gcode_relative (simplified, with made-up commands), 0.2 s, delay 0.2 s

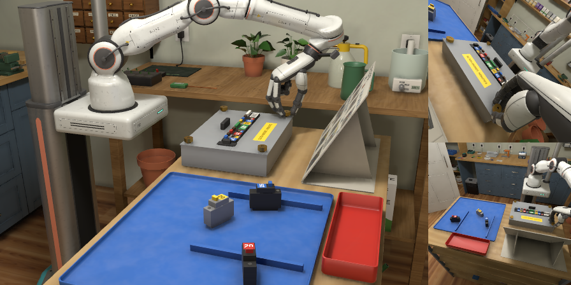R 637 159 98, -1 0 -100, -91 -43 0, 18, tips 21 46 176, 34 85 178, 9 86 178, -14 57 92, -30 56 83. Base. Camera 953 -1416 599, -32 88 -36, 94 34 -2

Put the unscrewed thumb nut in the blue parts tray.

G91 G1 X-0.1 Y-0.7 Z1.3 A-0.3 B-0.3 C3.0 S1.8
M100 (ring) 0.1 -0.1 -2.7
M100 (little) 0.2 0.4 -1.2
